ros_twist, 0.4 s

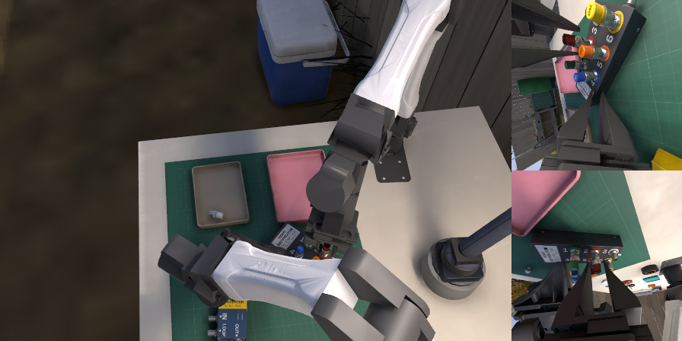R 226 -33 884, 18 47 -86, -94 34 -1, 23. L 305 -34 854, -39 -67 -63, 31 55 -77, 15. Camera 364 369 1719, -2 -56 -83, -100 4 0

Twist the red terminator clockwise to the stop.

right_twist: {linear: {x: 0.000, y: 0.000, z: 0.000}, angular: {x: 0.01, y: 0.01, z: 0.00}}
right_gripper: {position: 0.011}
left_twist: {linear: {x: 0.000, y: 0.000, z: 0.000}, angular: {x: 0.00, y: 0.00, z: 0.00}}
left_gripper: {position: 0.015}
